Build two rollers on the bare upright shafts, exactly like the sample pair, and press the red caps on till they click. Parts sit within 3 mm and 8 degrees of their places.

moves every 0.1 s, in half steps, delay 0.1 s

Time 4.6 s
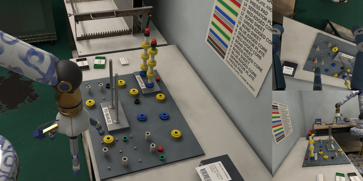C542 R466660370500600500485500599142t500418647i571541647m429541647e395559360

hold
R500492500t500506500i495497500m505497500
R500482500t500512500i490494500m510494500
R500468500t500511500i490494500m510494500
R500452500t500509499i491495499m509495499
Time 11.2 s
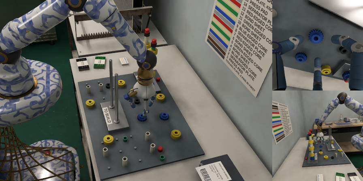C542 R517712458500600501483499599065t500459647i535520647m465520647e460592461

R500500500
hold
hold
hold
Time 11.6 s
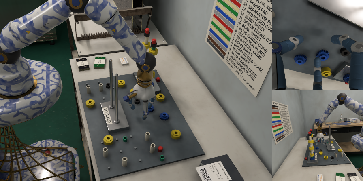C542 R517713458500600500483500599065t500458647i535520647m465520647e460592461

R505480507
R511466515
R519468529
R529480542
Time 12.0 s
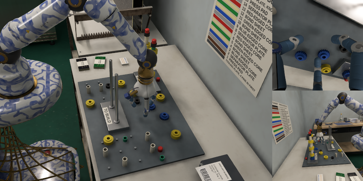C542 R519708460500600500483500599065t500458647i535520647m465520647e459591463

R533500547500502500500
R530520544
R520534531
R510536518500502500500
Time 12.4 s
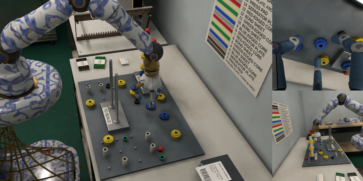C542 R525709470500600500484500599065t500459647i535520647m465520647e462597468

R503522507
hold
R500500500
hold
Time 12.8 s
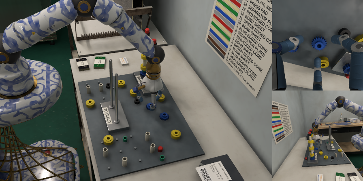C542 R526713471500600500485500599065t500458647i535520647m465520647e464599469

hold
R505502507
R508504514
R508508514
R506510508
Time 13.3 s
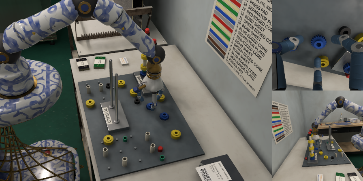C542 R527714473500600500485500599065t500459647i535520647m465520647e464601470

R502516504
R501524502
R500526500
R500524500
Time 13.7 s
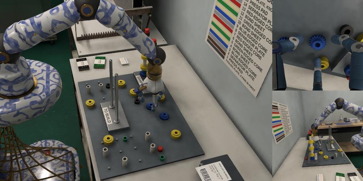C542 R528719474500600500485500599065t500459647i535520647m465520647e466604470

R500518500
R500514500
hold
Rm499501500
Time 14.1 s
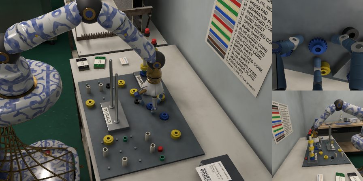C542 R528722474500600500485500599065t500458647i535520647m465520647e467606470

hold
Ri501501500
Rt500503500i498499500m502499500
Rt500505500i496498500m504498500
Rt500505500
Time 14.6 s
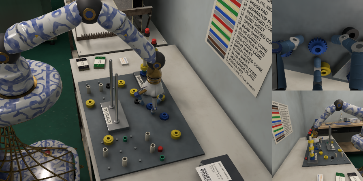C542 R528722474500600501485499599063t500461647i535520646m466519646e467606470

Rt500505500m505498500
Rt500505500i496498500m505498500
Rt500505500i495498500
Rt500505500i500501500m505498500
